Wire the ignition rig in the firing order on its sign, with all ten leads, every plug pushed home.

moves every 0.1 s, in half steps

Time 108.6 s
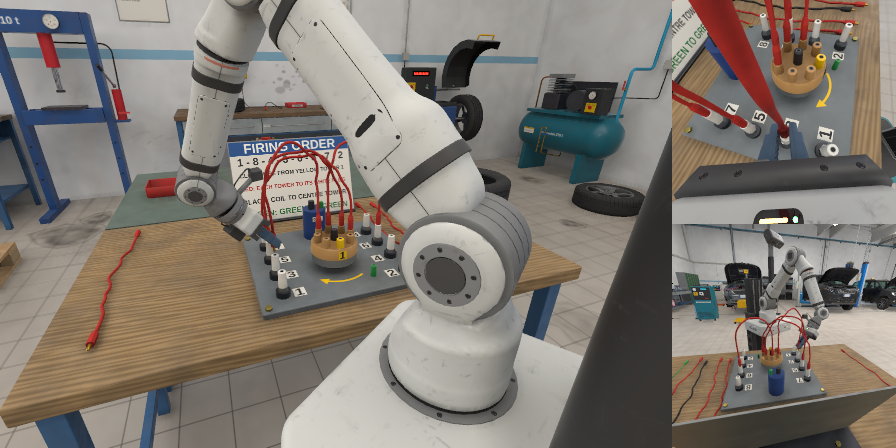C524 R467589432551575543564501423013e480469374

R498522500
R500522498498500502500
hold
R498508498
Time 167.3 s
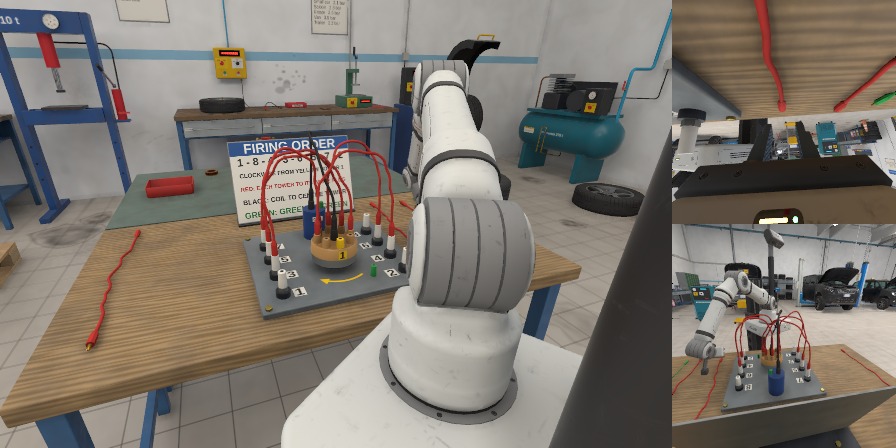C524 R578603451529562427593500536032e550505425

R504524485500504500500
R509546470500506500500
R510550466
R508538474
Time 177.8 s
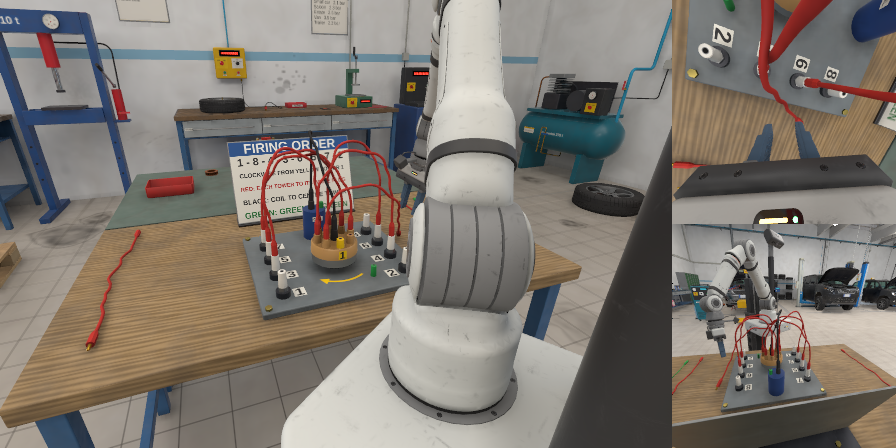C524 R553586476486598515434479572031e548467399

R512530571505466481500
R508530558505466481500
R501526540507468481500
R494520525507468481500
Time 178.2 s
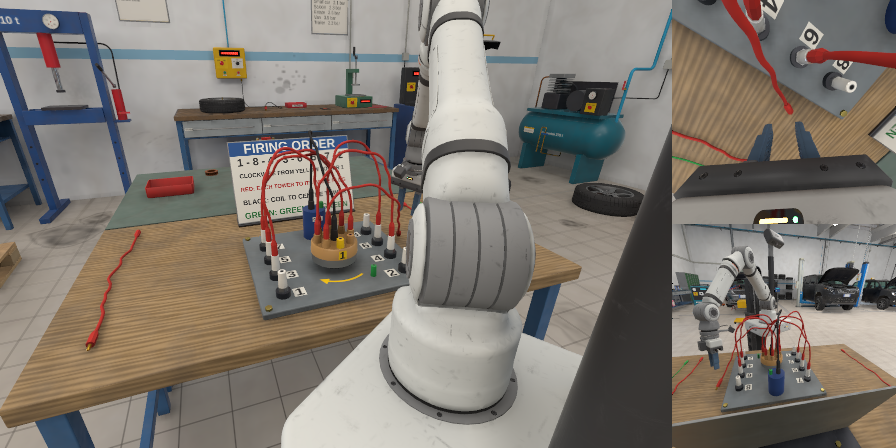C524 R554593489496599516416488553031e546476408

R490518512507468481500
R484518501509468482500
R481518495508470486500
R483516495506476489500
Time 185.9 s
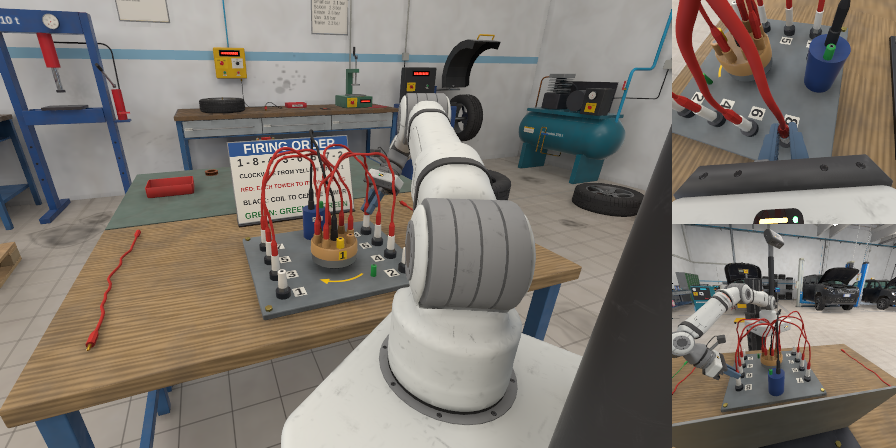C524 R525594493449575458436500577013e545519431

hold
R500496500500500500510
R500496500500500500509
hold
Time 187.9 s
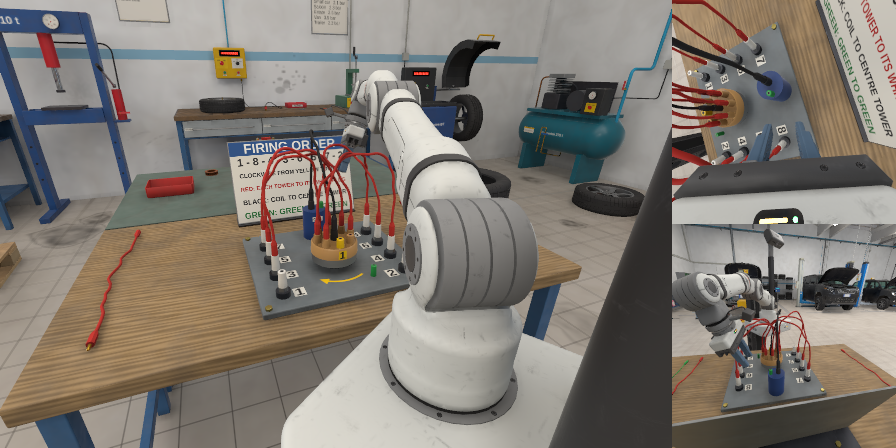C524 R504566505472592472491527596032e528514429

R396496483495520483500
R396498475495520485500
R396504471494518487500
R397508467494516487500
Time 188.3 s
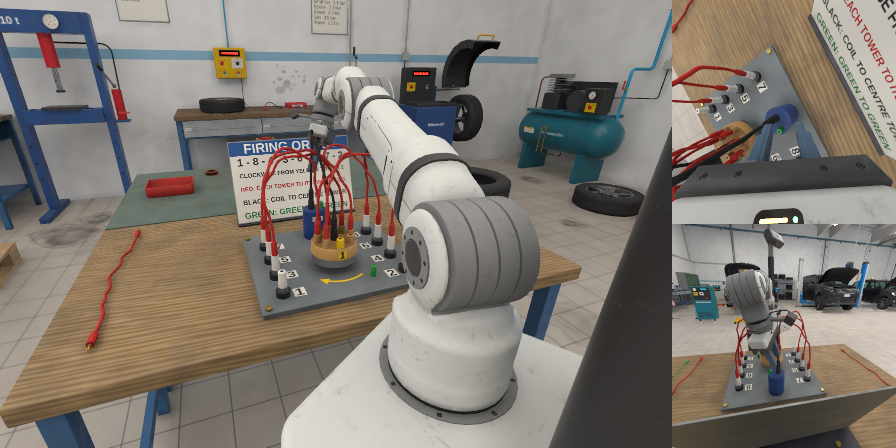C524 R481565501479594472508531595032e514513427

R399514464494516487500
R402516460496518487500
R405522455496518487500
R406524451496518487500
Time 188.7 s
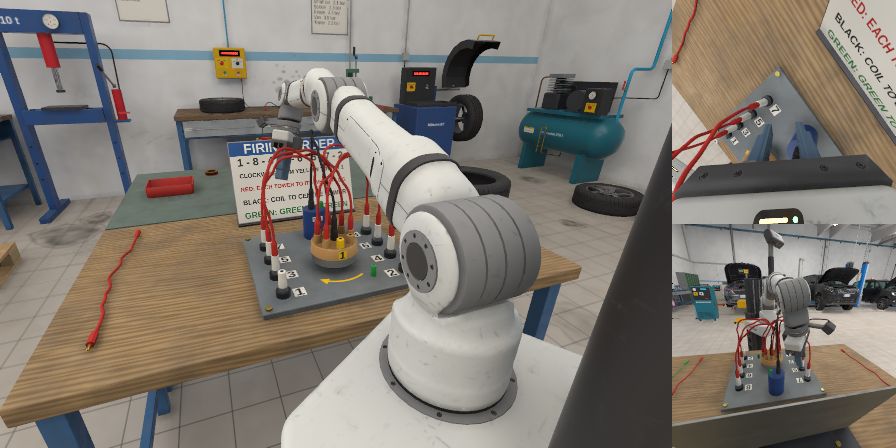C524 R460569492485594470524533592032e502512423

R410530448496520487500
R414534446494522487500
R419538441494522489500
R423542438496522489500
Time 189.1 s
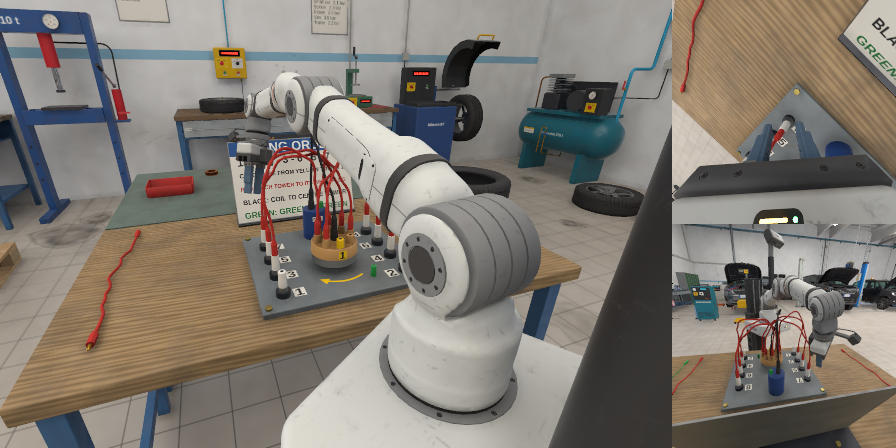C524 R441577481489594469541533585032e491511417

R426544435496522487500
R428546433494524487500
R431550430494524487500
R435548428494524487500
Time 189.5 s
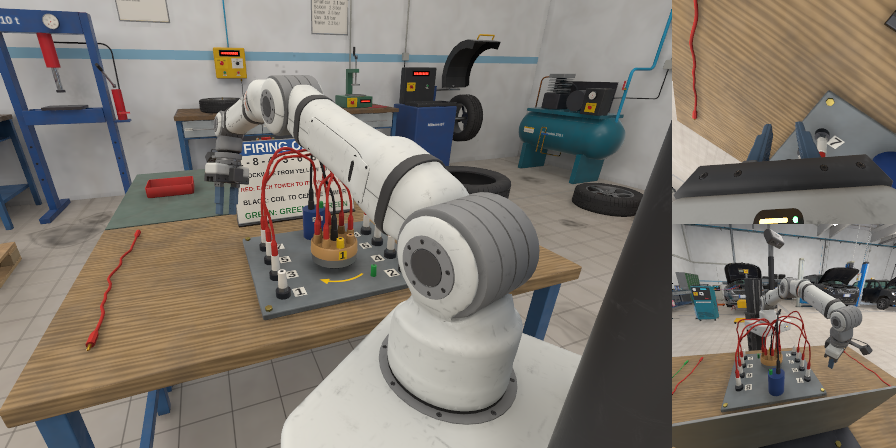C524 R426587467493594466558531575032e481511412

R435546426494524487500
R434546424491522485500
R436546422491520485500
R438540421491520485500
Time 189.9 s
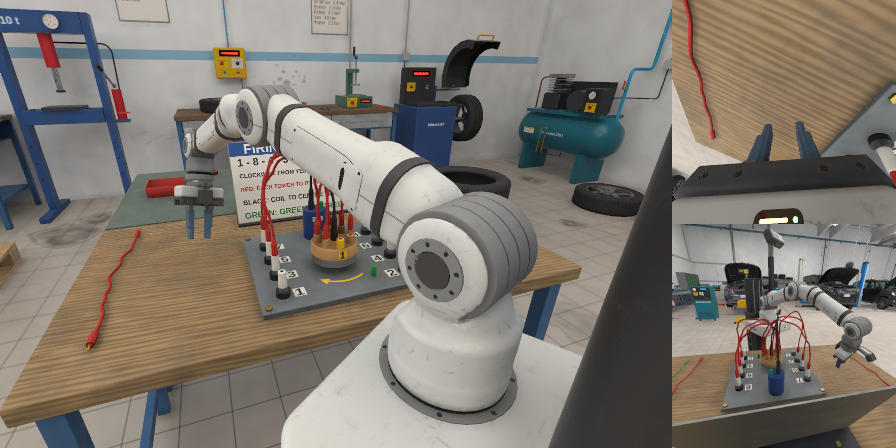C524 R412597450497592462573528563032e472516406

R439536417489520484500
R439530415489520482500
R442528410487520482500
R447518405485520482500
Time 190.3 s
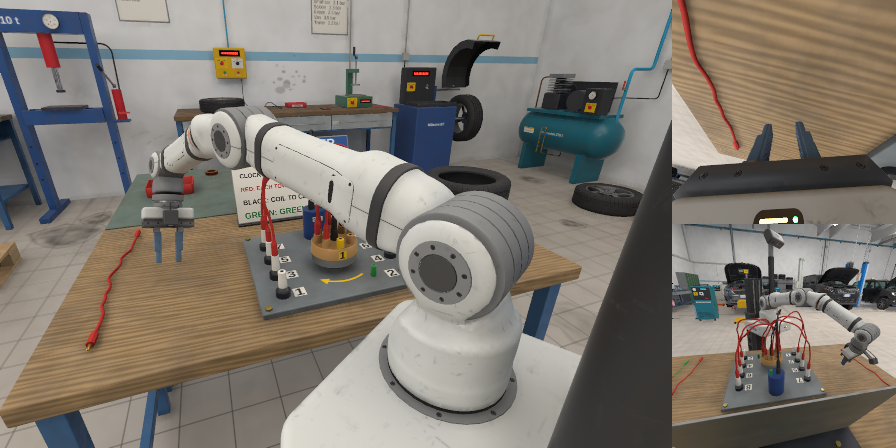C524 R399604432503589454584522549032e462524399

R451510401483518481500
R454502398480518479500
R460494395480516477500
R466486392478514475500
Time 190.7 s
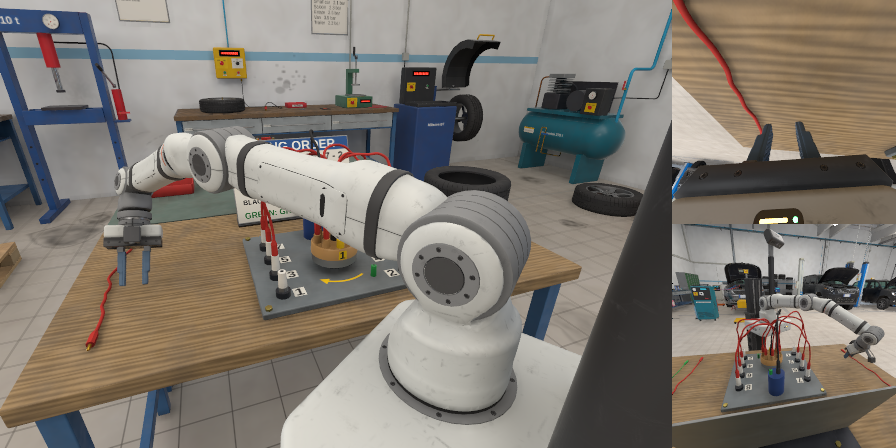C524 R389605410510581442593514535032e455531392

R471482389478514475500
R479484402480512477500
R489488423483508483500
R496498450488504488500
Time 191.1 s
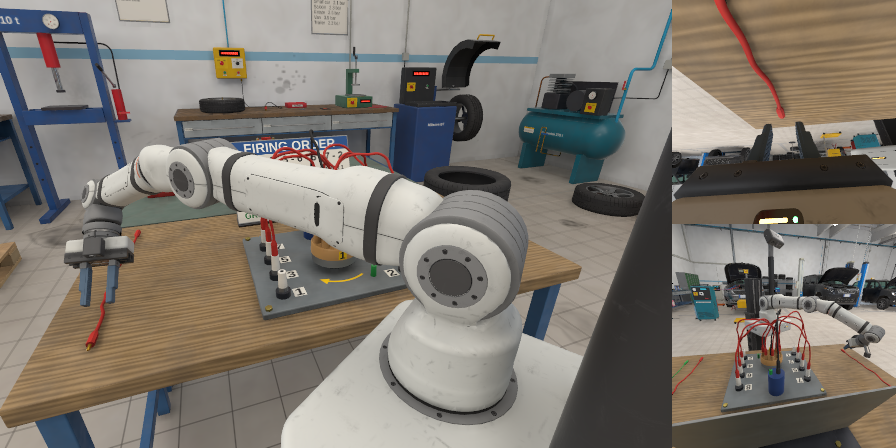C524 R384602390517569430597502526032e450535385

R498502474
R500504488498500498500
R501500496
hold
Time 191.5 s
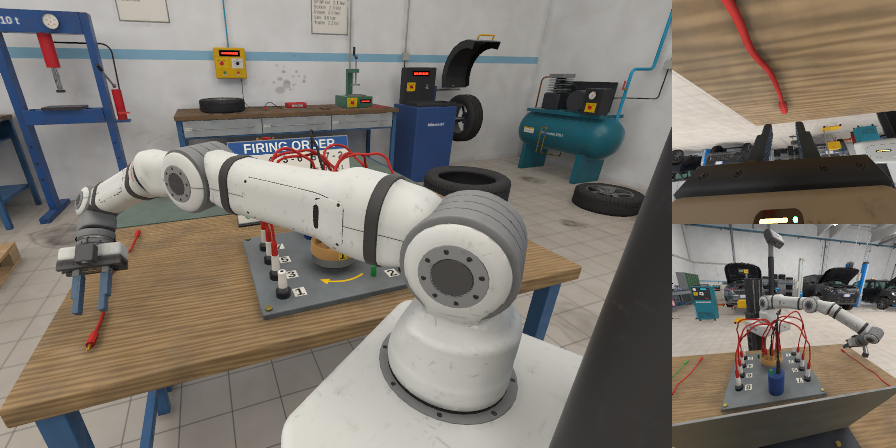C524 R384603386519567428597500525032e449535383

hold
hold
hold
R506524485492504499500
R509548470486508498500
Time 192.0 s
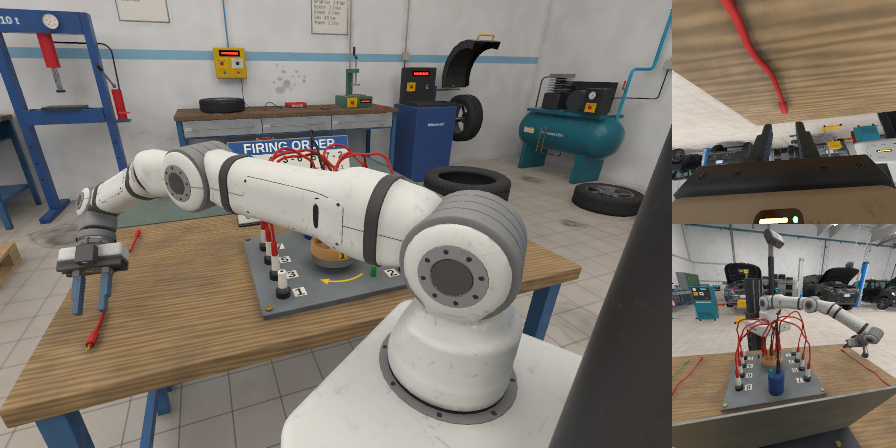C524 R384604385518565426597501524032e449536384

R509552470489506498500
R506536475
R505524481
R504516487
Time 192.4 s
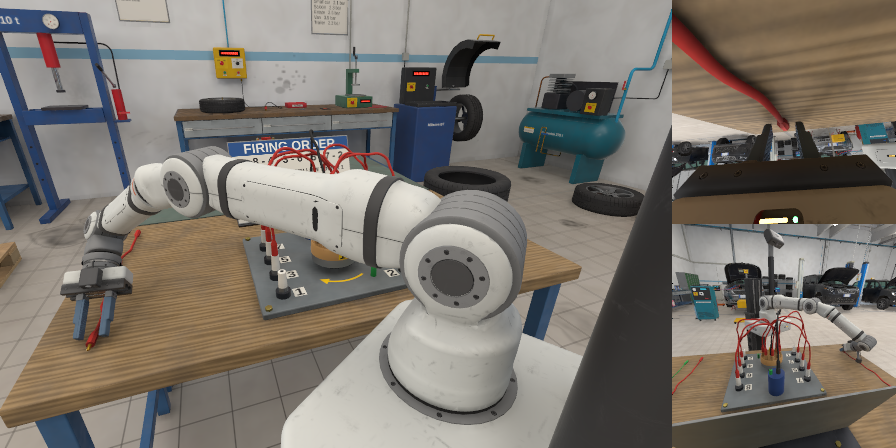C524 R386613379516561423598501522032e449537383

hold
R502502498
R502502498500502500468
hold
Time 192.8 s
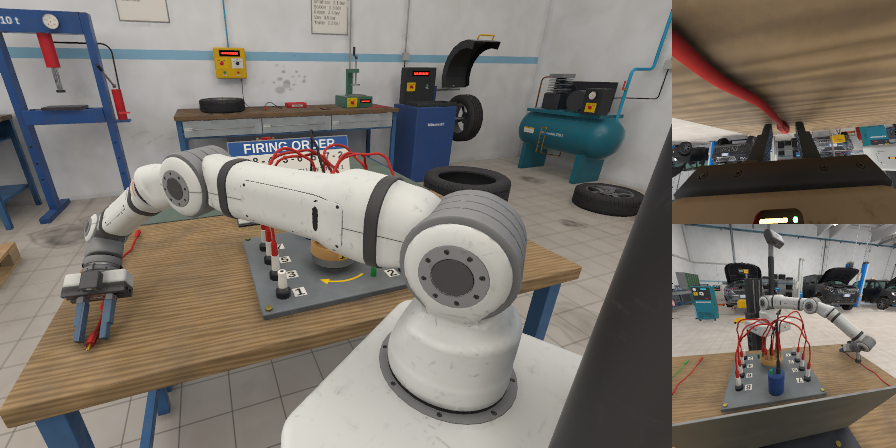C524 R386613379516562423598501521032e449537383

R502502498500500500500
R497502496
hold
hold
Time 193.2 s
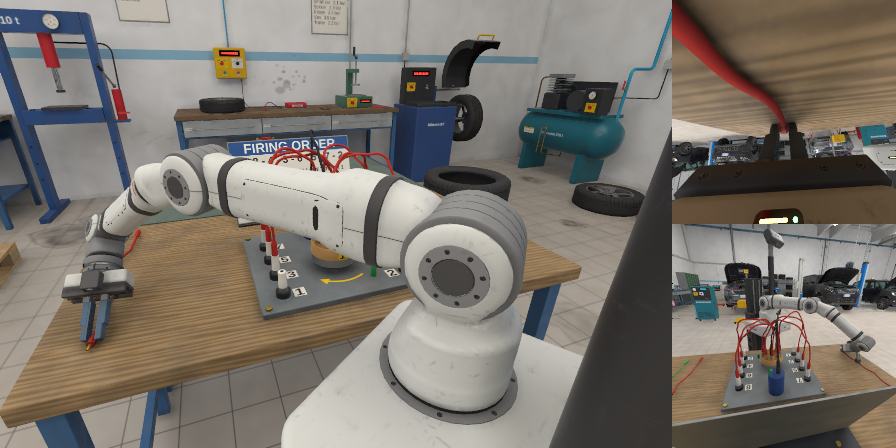C524 R386613379516562423598501521012e449536383

hold
hold
R498484498
R500464500500500502500
R509438507503496508500
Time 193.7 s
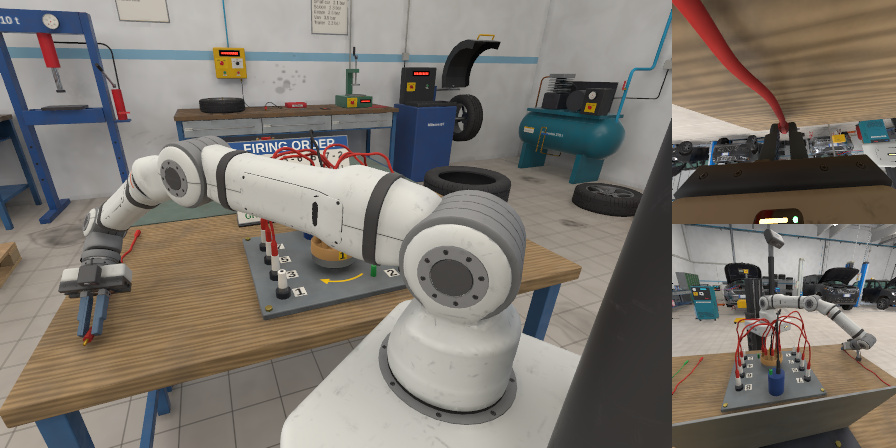C524 R386609379516562423598502521012e449533382

R523426514506492513500
R540422522510486521500
R559424524512480524500
R568428521515478526500
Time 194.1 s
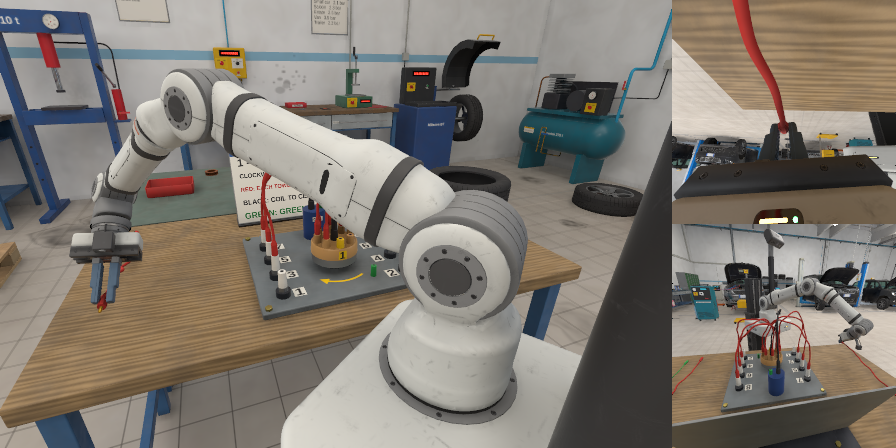C524 R396593383513570430593515533012e455509382

R572432516515478528500
R575434514515478528500
R577432511517478526500
R577430509517478526500
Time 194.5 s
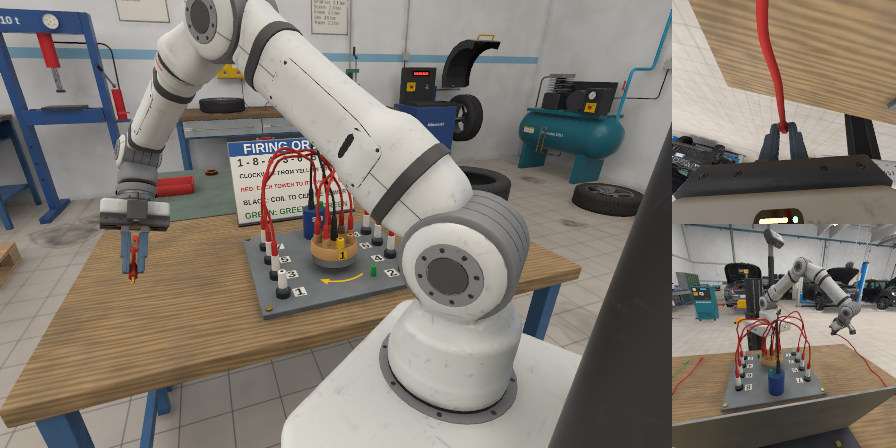C524 R412579386508580440582528549012e468483378

R577430509517480528500
R577434511517482528500
R577438513517482528500
R578448519517482528500
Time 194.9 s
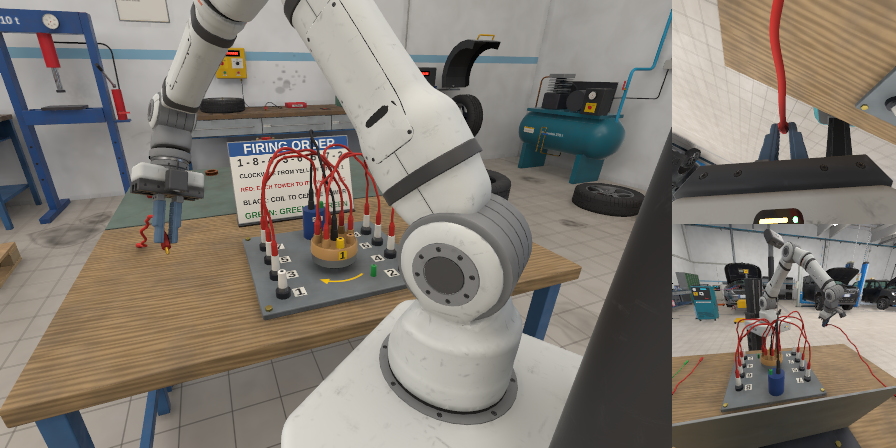C524 R428565389497587451568537563012e487463371

R583460524517482528500
R588472530519480527500
R593482535518480525500
R596492539518482523500
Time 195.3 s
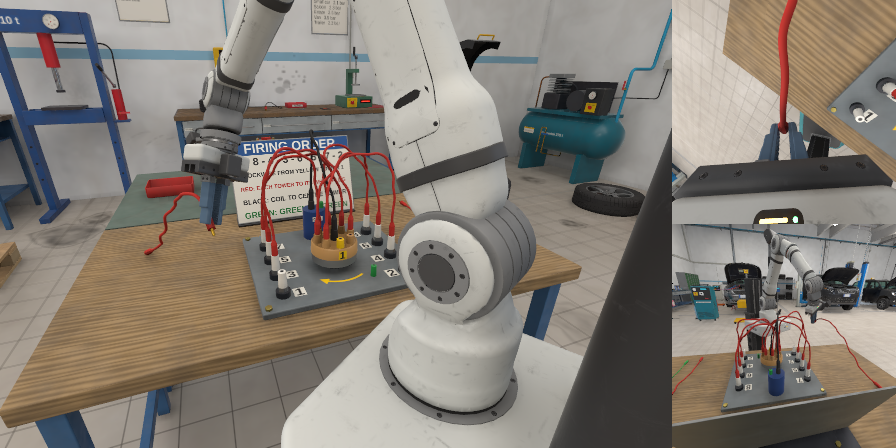C524 R447560395485591462550540577012e505452364

R596502542520484523500
R596510542520486523500
R596516542520488521500
R596520542519488519500
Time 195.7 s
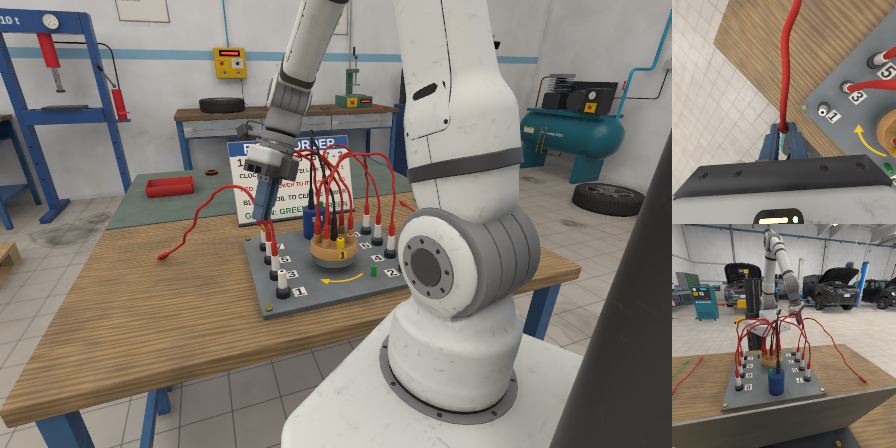C524 R468562404473593473536535587012e518447360

R594522543519488519500
R591524547522486521500
R588524552522486521500
R581522557522484523500
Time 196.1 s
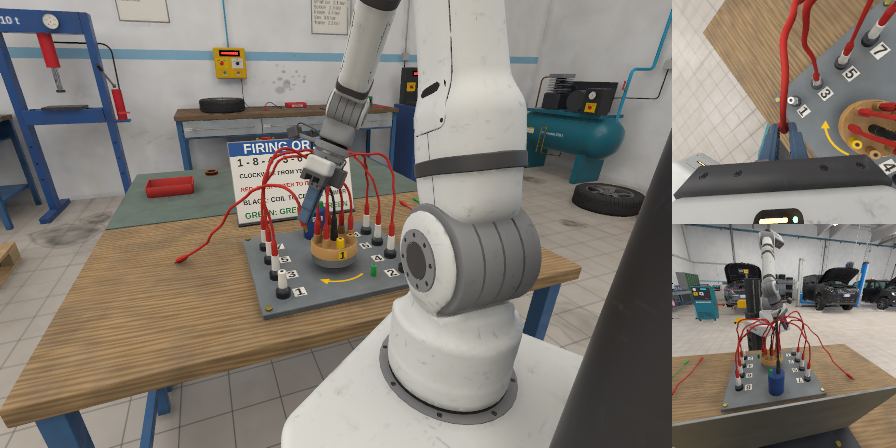C524 R488567415461591484522526594012e527446362

R571520561520482525500
R560518567522484525500
R552518568524484524500
R546522569524486524500
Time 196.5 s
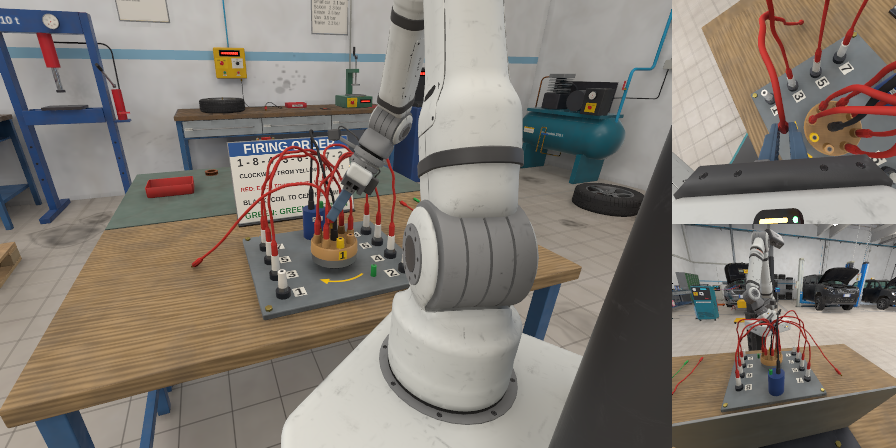C524 R500571429446584493506512599012e533449372

R542526566524488524500
R529534550521492517500
R513538530514496510500
R502530512507498505500
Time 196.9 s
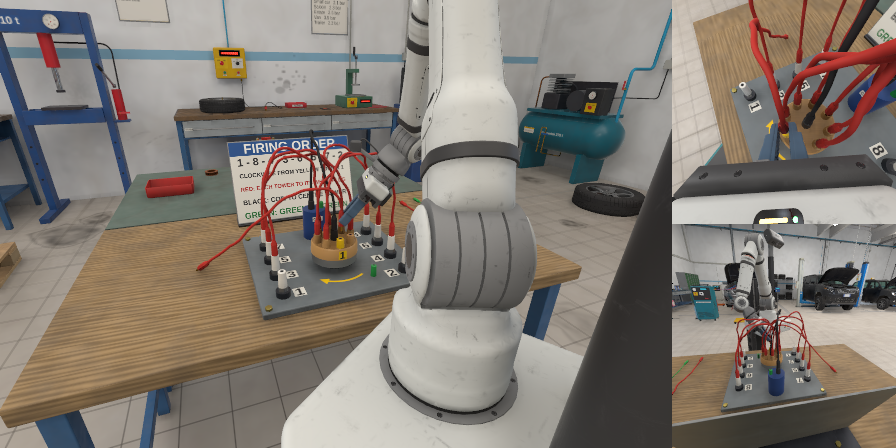C524 R505579438437578500501500600012e539456384

R499518504
R498508498
R498502498
hold
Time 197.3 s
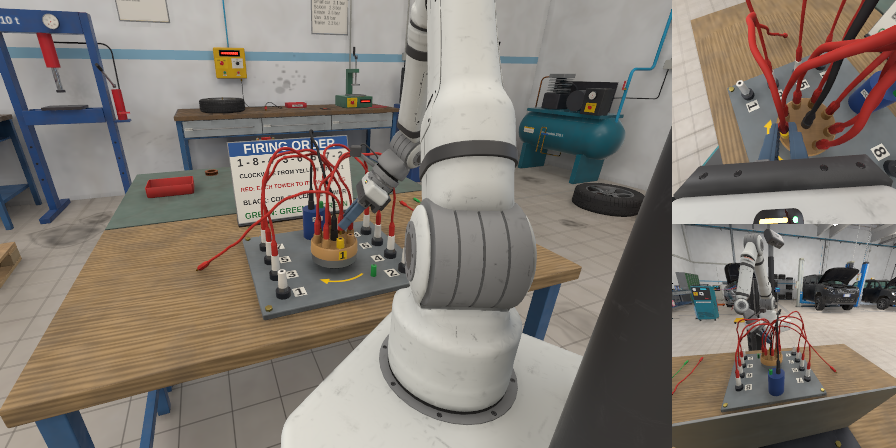C524 R505580438437578501500500600012e539457387

hold
hold
R500506500500500498500
R498516500
R498522498
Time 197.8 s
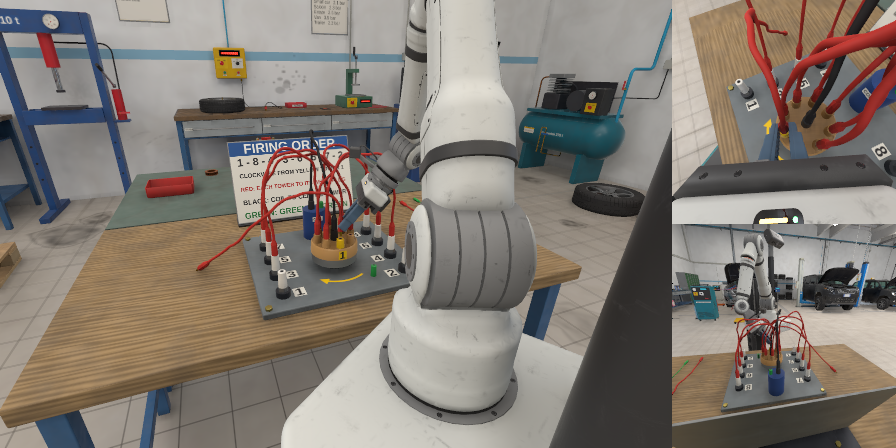C524 R505582438438578501500500600012e539458388

R500522498
hold
R500506500
hold
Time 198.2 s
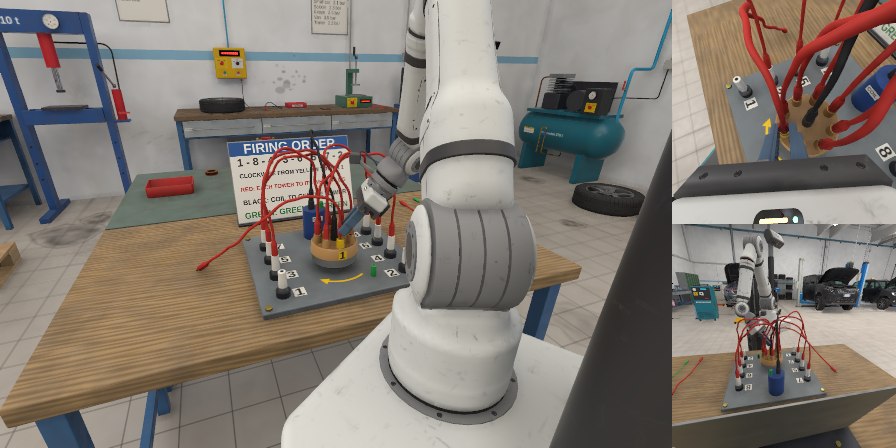C524 R505584438438578501500500600012e539459390

hold
hold
R500504500
R500510500
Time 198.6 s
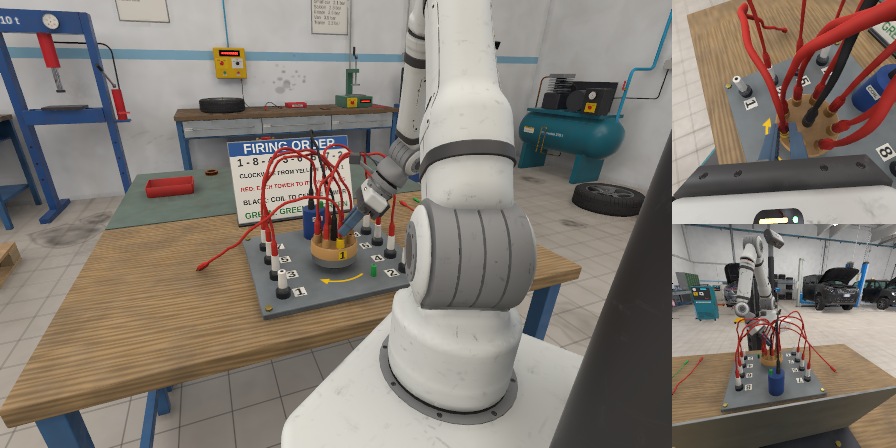C524 R505585438438578501500500600012e539459390

R500518500
R500526500499500496500
R500532500499500494500
R500526500499500496500
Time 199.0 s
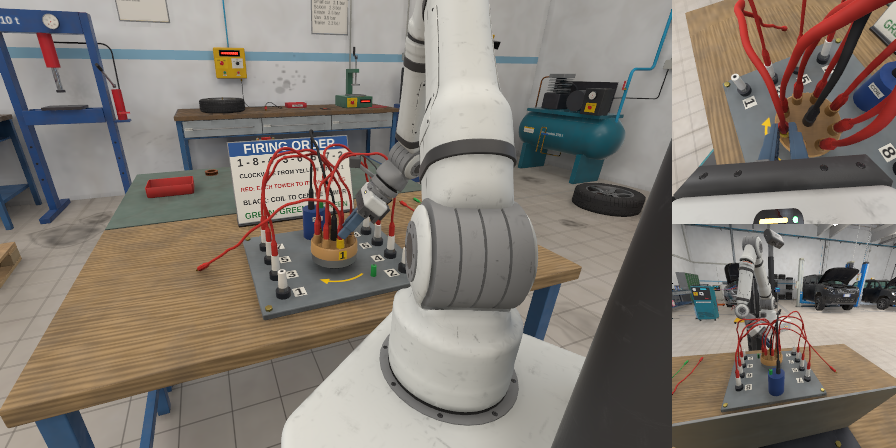C524 R505586438437578501500499600013e539460392

R500522500500500498500
R500510500
R500500500
R500498500
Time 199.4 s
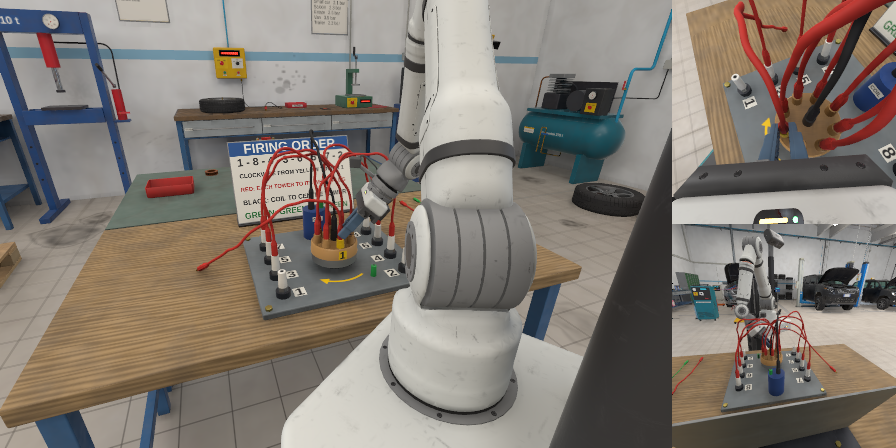C524 R505586438437578500500499600012e539460391

hold
hold
hold
R500498500500500500510
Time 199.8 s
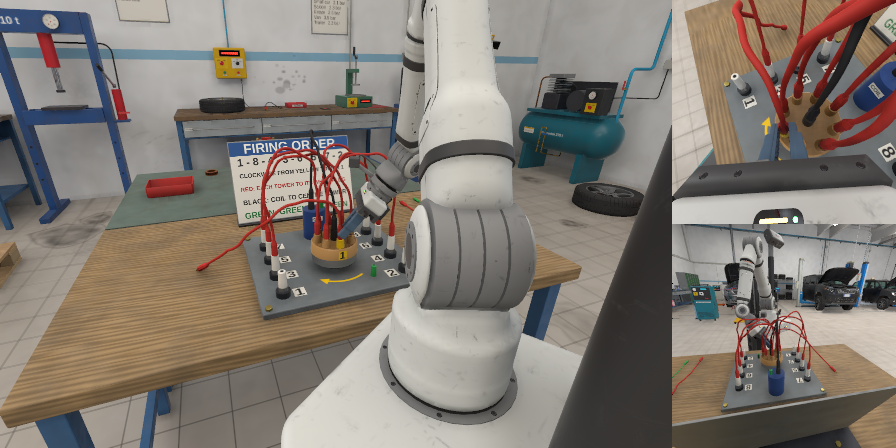C524 R505586438438578501500499600012e539460391

R500498500500500500509
hold
hold
R506490499
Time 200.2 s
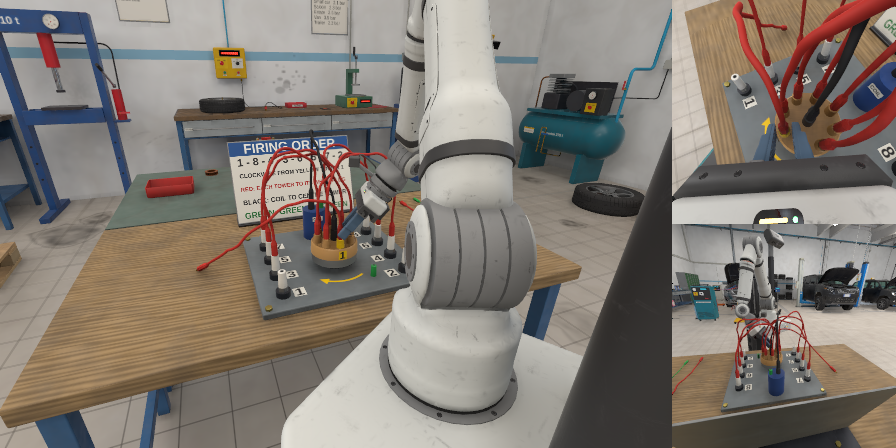C524 R505586438438578501500499600021e539460391

R516476499
R524464496496506499500
R523460490489516496500
R515466483483524495500
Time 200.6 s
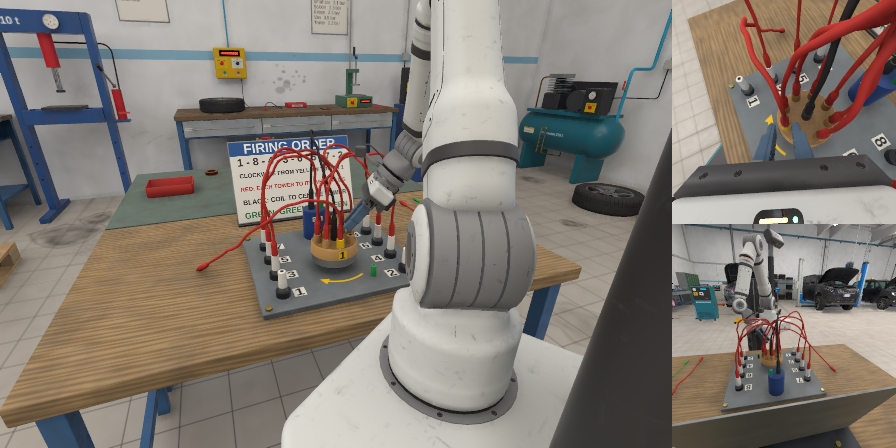C524 R509580437439579501506503600021e540456385

R507476481479528493500
R503486481479530493500
R497492480479532493500
R494496479481532493510
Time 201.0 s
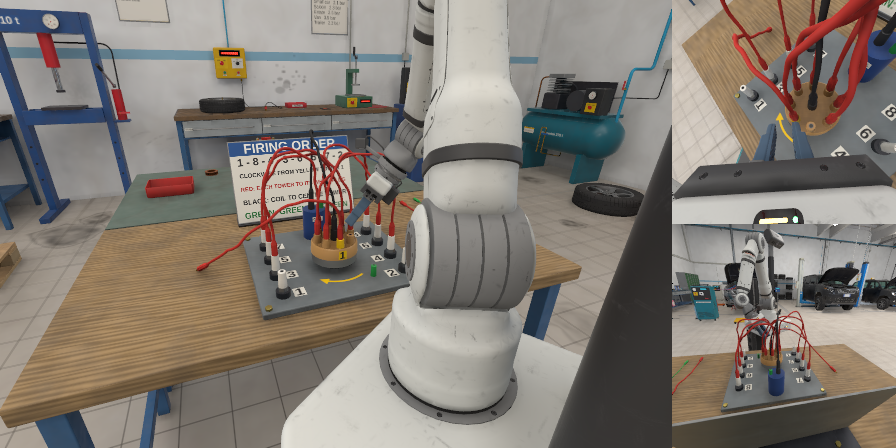C524 R510576433443582502528517594021e539452378

R493496481481532493500
R491498481481534493500
R487498482481534493500
R485498482481534495500
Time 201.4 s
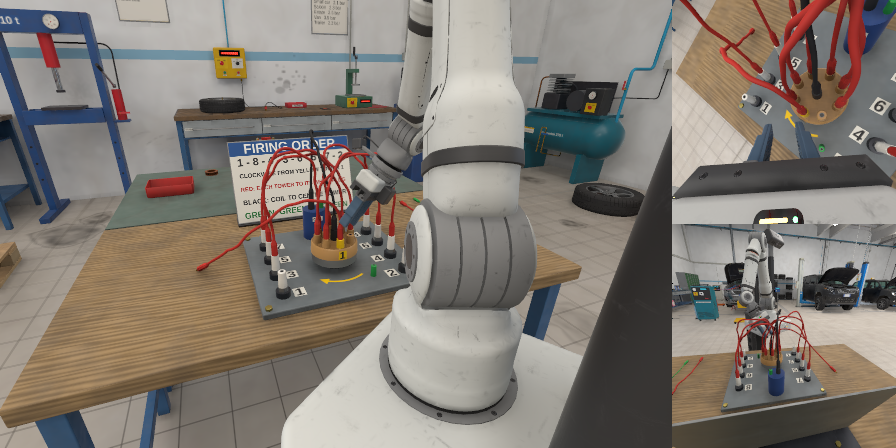C524 R508575429448585503551528581031e537450373

R483498485483534495500
R479498485483534495500
R475496484483534495500
R469496487483534497500
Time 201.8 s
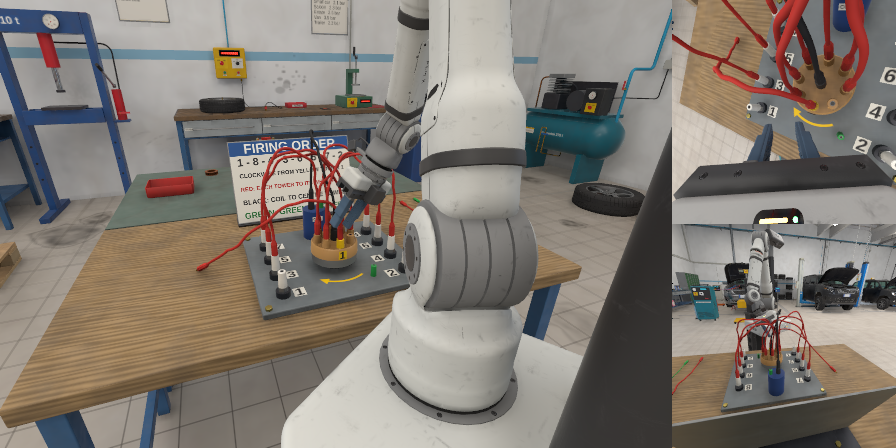C524 R503575426452588505571535562031e534448369

R463496488483536497500
R460496489483536497500
R454494490484534499500
R450494490484534499500
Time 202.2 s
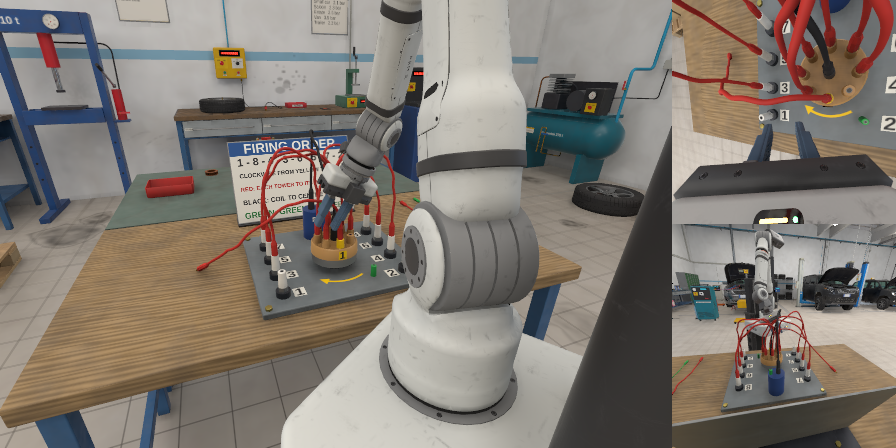C524 R494574423455589506584540537031e530447365

R446494491484536499500
R443496487484536499500
R445496487484536499500
R447496487484536499500
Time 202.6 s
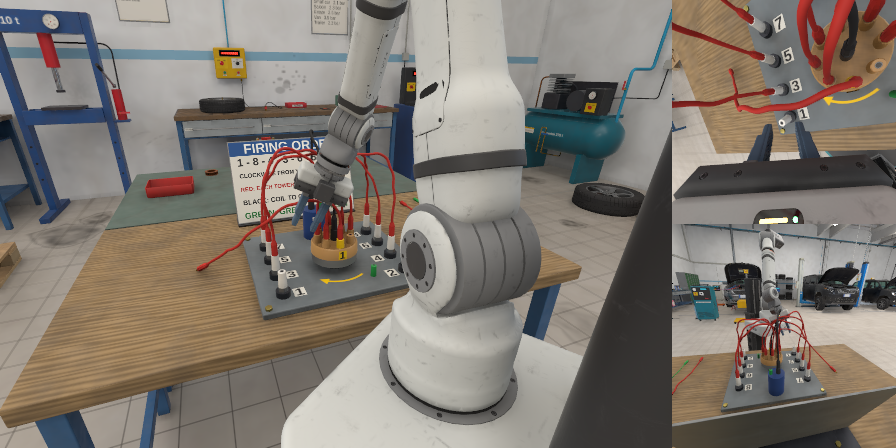C524 R483573420458591507591541508031e526447363

R449498486486536498500
R451500484486536498500
R453502486486536498500
R455502487486538500500
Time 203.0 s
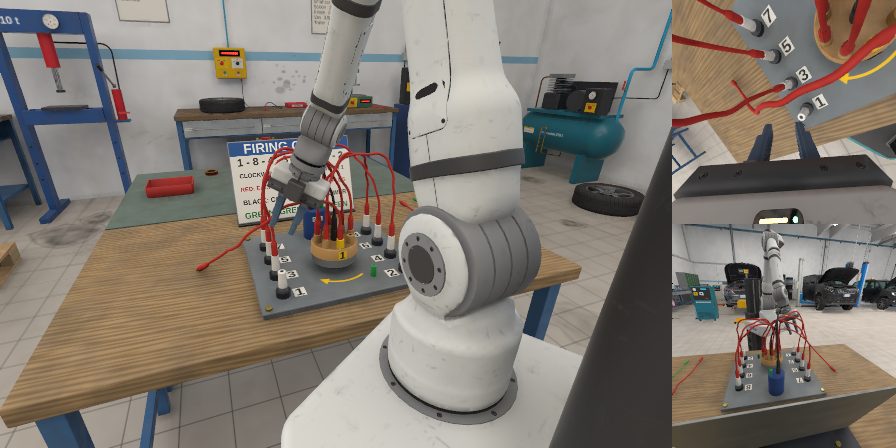C524 R472573417461592507590539480031e521447362

R456502489486538500500
R458504489488536500500
R458506491488536500500
R458508491488538500500
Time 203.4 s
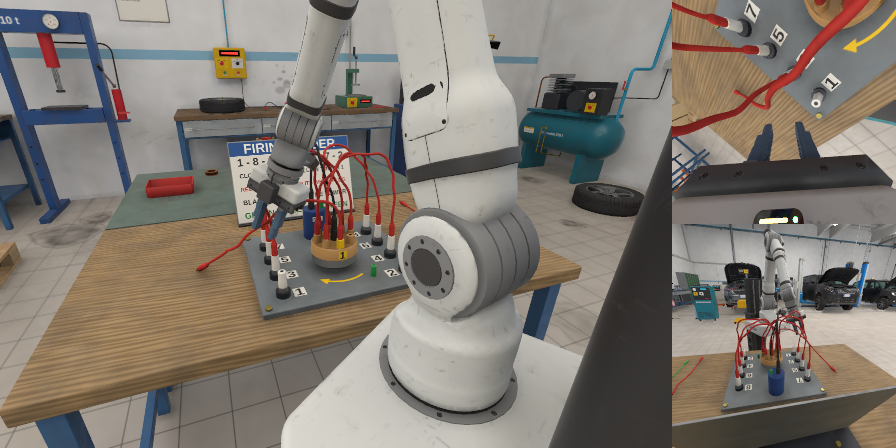C524 R463574415464593509580536453031e517448362

R457510495488538500500
R457512497488538500500
R458512501488538502500
R460514505488538502500
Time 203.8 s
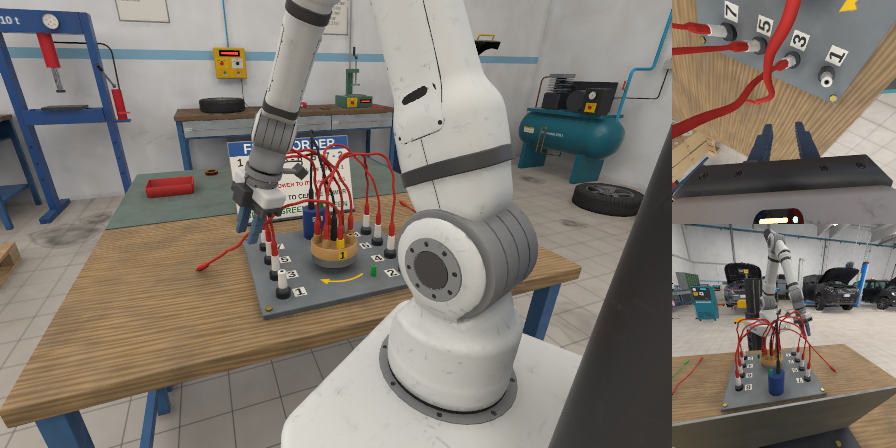C524 R453577415466594510564531429031e511450363

R459518509488538502500
R458520513488538502500
R458520515489536504500
R461522519489536504500
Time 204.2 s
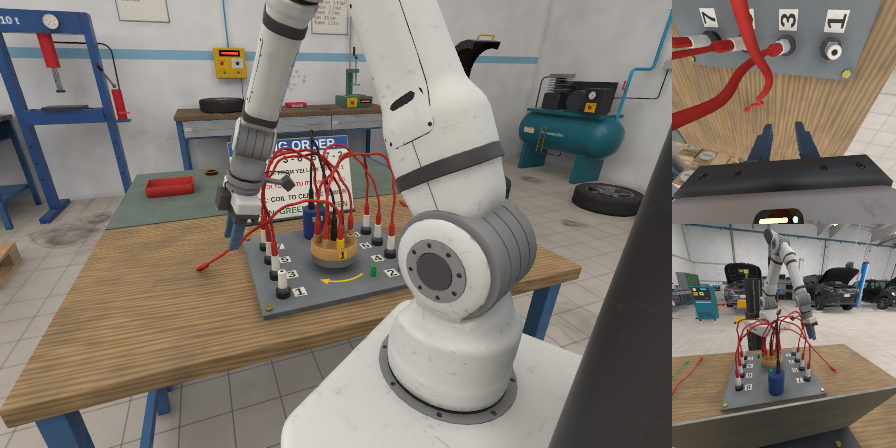C524 R445581417468594511541524412031e503453368

R459524523489538504500
R458524527489538504500
R461522531490538504500
R461522535490536504500
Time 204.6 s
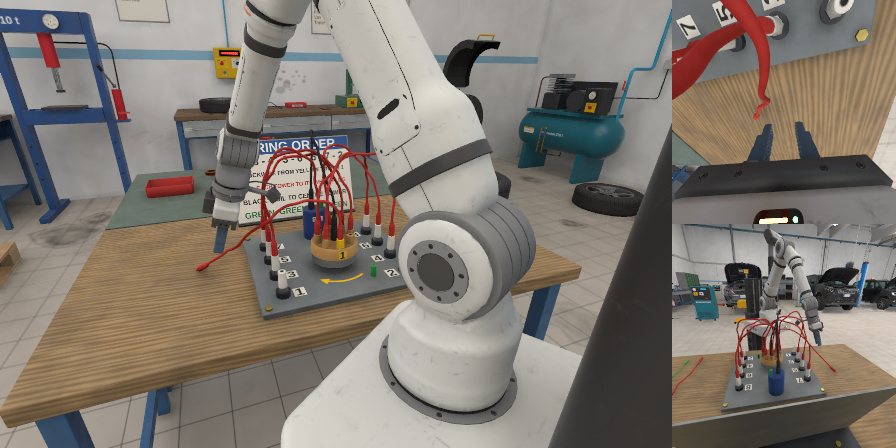C524 R436586423468594512515517403031e496459374

R462522537489536504500
R464524539489538504500
R464524541491538506500
R465526543491538506500
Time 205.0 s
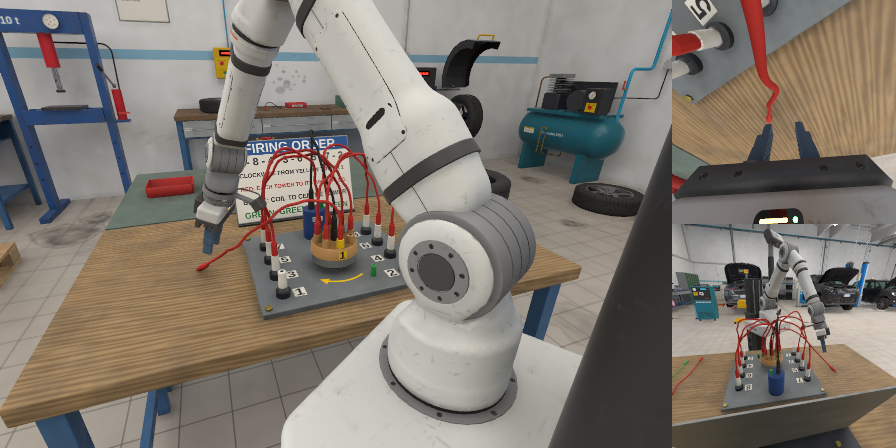C524 R428591431469594513487509401031e489466380

R465530544489538506500
R471532542491532506500
R477528532492526503500
R485522521496516503500
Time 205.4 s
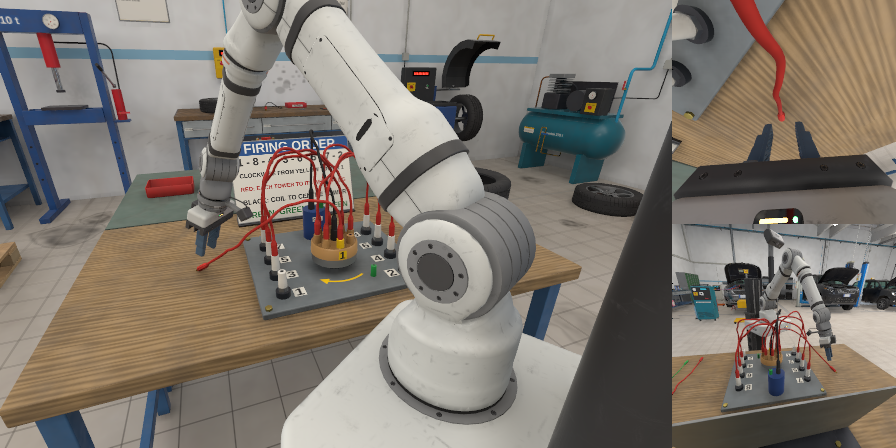C524 R422598439469594513464501407031e484474386

R490516512498508502500
R495510505500504500500
hold
hold
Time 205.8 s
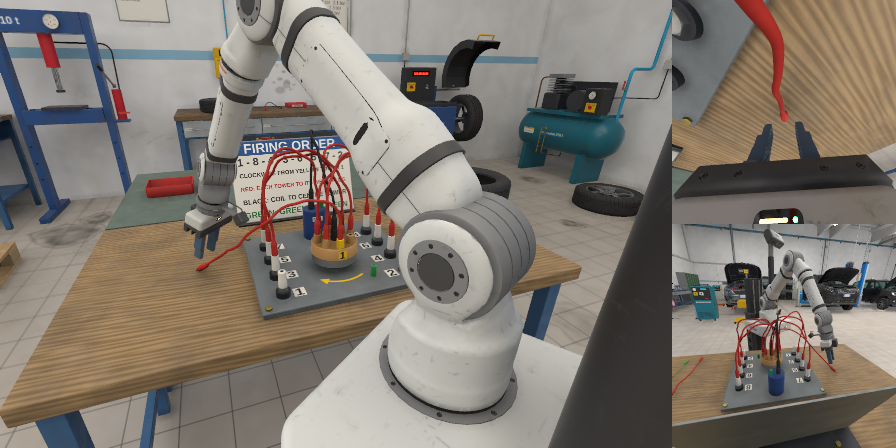C524 R420600441469594514460500408031e482477388

hold
hold
hold
R490526504497500494500
R481552509494502489500
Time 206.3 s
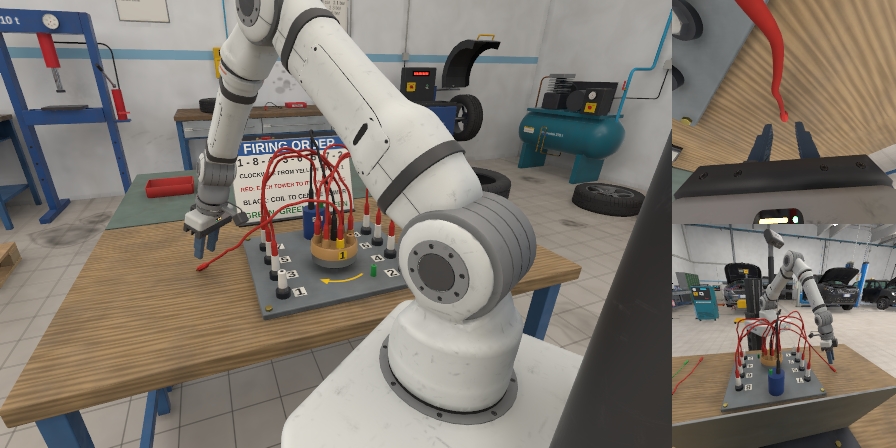C524 R420602441471595513460500408031e481479388

R479558510496502490500
R487544504499500496500
R496528501
R496518503
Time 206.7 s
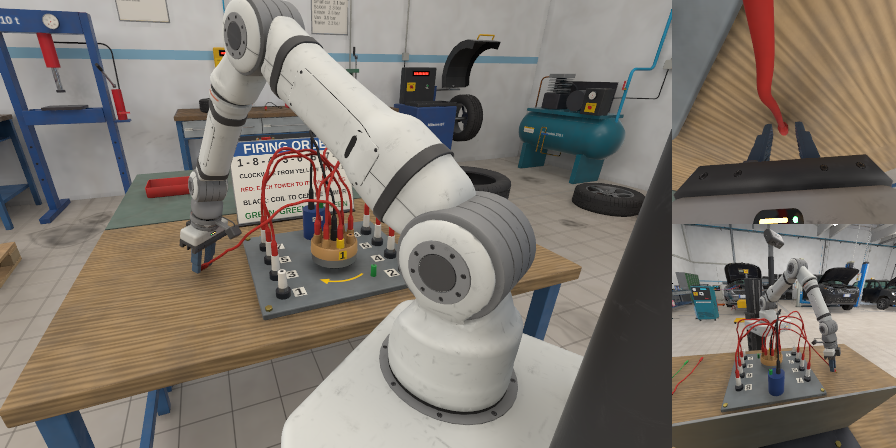C524 R416612442475596512459500409031e476487392

R498510502
R500502500
hold
R500500500500500500468
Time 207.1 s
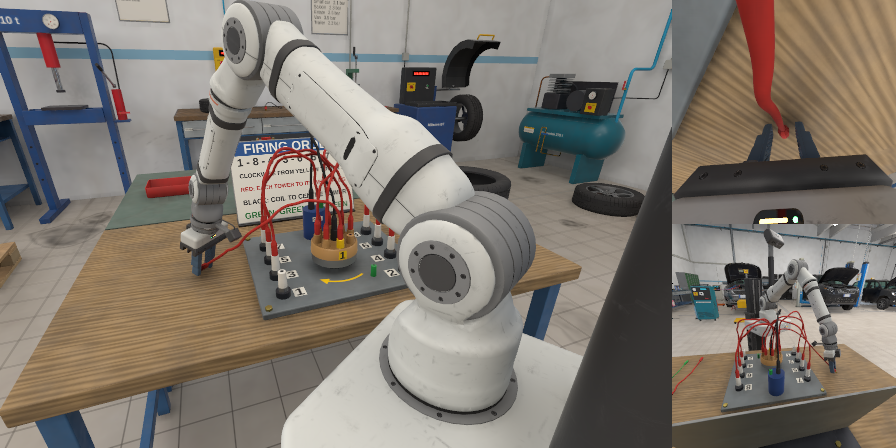C524 R416613443475596512459500409031e475488392

hold
hold
hold
hold
